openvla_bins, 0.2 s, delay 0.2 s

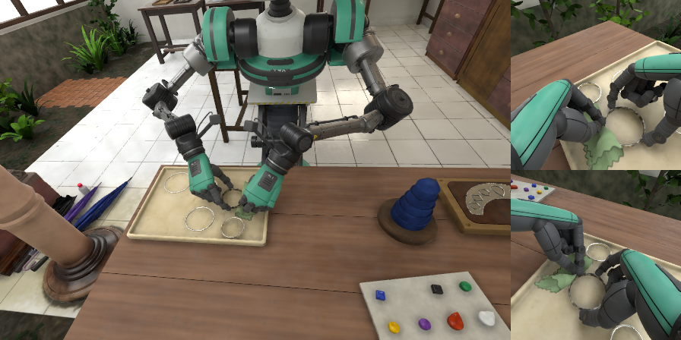R -73 70 642, 57 59 57, -2 70 -71, 40, tips 15 9 124, 15 86 125, 6 44 69, -10 41 61, -22 40 55. L -32 89 616, -37 51 77, 37 -69 63, 0, tips 10 -42 124, 20 -43 123, 6 -45 63, -10 -43 56, -22 -42 51. Base. Camera 515, -9 -71 -70

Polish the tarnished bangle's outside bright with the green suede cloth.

128 128 128 128 128 128 68 128 130 128 128 128 128 128 128 128 128 128 128 128 128 128 135 110 145 123 89 89 0 128 128 128 128 128 128 128 128 128 128 128 128 128 128 128 128 128 128
